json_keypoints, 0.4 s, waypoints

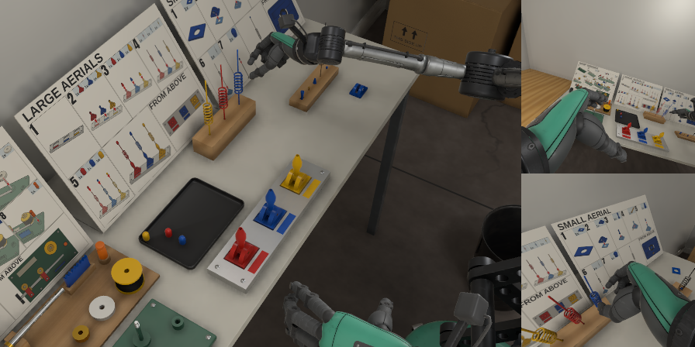R 668 -429 156, 67 22 -71, 30 -95 0, 19, tips 15 23 124, 15 70 126, 7 44 74, -10 40 66, -22 39 60. L 408 246 371, 21 -80 -57, -98 -14 -17, 96, tips 15 12 123, 21 -106 124, 4 -106 125, -13 -107 122, -28 -104 102. Base. Camera 423 661 1081, 13 -64 -76, -98 -20 0
{"right": {"points": [587.1, -455.2, 240.3, 662.1, -410.6, 155.7, 673.8, -447.5, 155.6], "thumb": [14.9, 23.4, 124.2], "index": [15.1, 70.4, 125.7], "middle": [6.6, 43.9, 74.1], "ring": [-9.9, 40.2, 65.6], "little": [-21.6, 39.3, 59.7]}, "left": {"points": [382.6, 341.2, 439.5, 351.2, 237.6, 361.7, 464.5, 253.7, 381.0], "thumb": [15.0, 12.0, 123.1], "index": [21.1, -105.6, 124.2], "middle": [4.0, -106.2, 125.3], "ring": [-12.6, -106.9, 121.5], "little": [-28.1, -104.4, 102.2]}, "base": [0.0, 0.0, 0.000]}

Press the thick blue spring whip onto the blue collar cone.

{"right": {"points": [607.9, -449.5, 216.6, 683.2, -406.2, 131.9, 694.3, -440.8, 131.8], "thumb": [14.9, 25.4, 124.2], "index": [15.1, 66.4, 125.7], "middle": [6.5, 43.4, 73.7], "ring": [-9.9, 40.2, 65.2], "little": [-21.4, 39.4, 59.7]}, "left": {"points": [382.5, 341.1, 439.5, 351.1, 237.6, 361.7, 464.3, 253.7, 381.1]}, "base": [0.0, -0.2, 0.000]}
